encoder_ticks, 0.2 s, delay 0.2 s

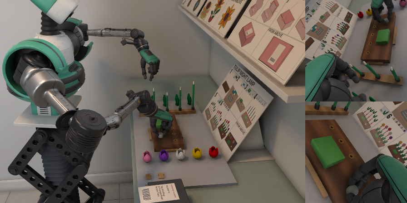R joints 62 44 -83 117 41 -55 44, 420 -12 62, -2 6 -100, 80 61 2, 12, tips 15 32 124, 24 58 126, 6 61 125, -10 43 56, -22 42 51. L joints 115 105 -113 125 105 -59 -27, 355 322 184, -6 -7 -100, -71 70 -1, 12, tips 15 -28 124, 15 -66 125, 6 -44 74, -10 -40 66, -22 -39 60. Torso joints 319. Base. Camera 456 -1187 723, -5 91 -40, 100 4 -2
2759,2547,1099,3376,2514,1427,2550,12,15,32,124,24,58,126,6,61,125,-10,43,56,-22,42,51,3355,3240,757,3468,3244,1375,1739,12,15,-28,124,15,-66,125,6,-44,74,-10,-40,66,-22,-39,60,319,0,0,2048

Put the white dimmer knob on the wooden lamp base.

2747,2542,1094,3360,2501,1441,2548,0,21,65,110,20,39,117,5,46,118,-10,43,56,-21,41,52,3355,3236,756,3465,3245,1376,1738,12,15,-27,125,15,-66,125,6,-43,75,-10,-41,66,-22,-39,60,319,0,0,2048
